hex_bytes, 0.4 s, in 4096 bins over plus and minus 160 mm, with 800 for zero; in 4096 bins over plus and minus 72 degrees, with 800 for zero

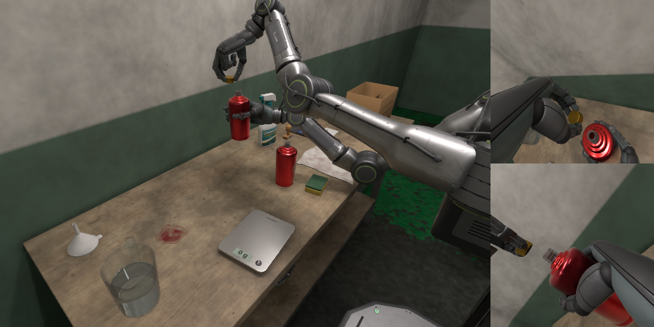R -52 388 989, -87 0 -49, -49 0 87, 48, tips 18 18 147, 25 90 149, 4 78 149, -15 82 144, -33 97 129. L -54 254 993, -7 100 5, 99 7 10, 23, tips 19 -35 148, 28 -76 149, 7 -76 149, -12 -51 67, -26 -49 60. Camera 677, 0 53 85, 100 0 0

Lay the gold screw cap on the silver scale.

7FE7FF805800800800B5B8008008008008008008008008008008008008008008005E56D19398638578E8EE27F98118028008008008017F4800800800800800800800
